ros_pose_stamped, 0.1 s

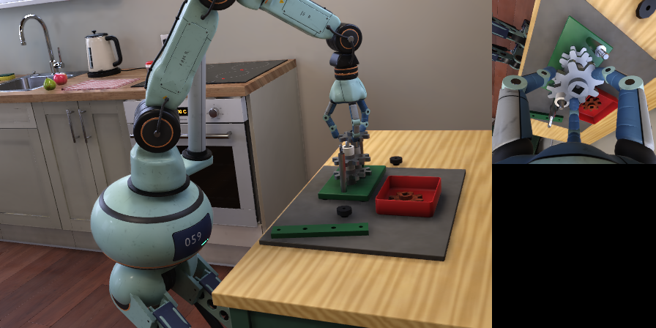R 331 338 149, 0 0 -100, 97 24 0, 61, tips 0 -39 147, 32 20 146, -33 19 146. Base. Camera 1054 -973 587, -61 73 -31, 79 60 -12
pose: {position: {x: 0.3314, y: 0.3385, z: 0.1493}, orientation: {x: -0.618, y: -0.786, z: -0.002, w: 0.001}}
gripper: {position: 0.0609}
thumb: {thumb_x: 0.0000, thumb_y: -0.0394, thumb_z: 0.1470}
index: {index_x: 0.0324, index_y: 0.0196, index_z: 0.1460}
middle: {middle_x: -0.0329, middle_y: 0.0192, middle_z: 0.1457}
base: {forward: 0.0000, left: 0.0000, turn_left: 0.000}

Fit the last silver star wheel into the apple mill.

pose: {position: {x: 0.3314, y: 0.3385, z: 0.1393}, orientation: {x: -0.618, y: -0.786, z: -0.002, w: 0.000}}
gripper: {position: 0.0459}
thumb: {thumb_x: 0.0000, thumb_y: -0.0242, thumb_z: 0.1434}
index: {index_x: 0.0285, index_y: 0.0089, index_z: 0.1440}
middle: {middle_x: -0.0294, middle_y: 0.0089, middle_z: 0.1437}
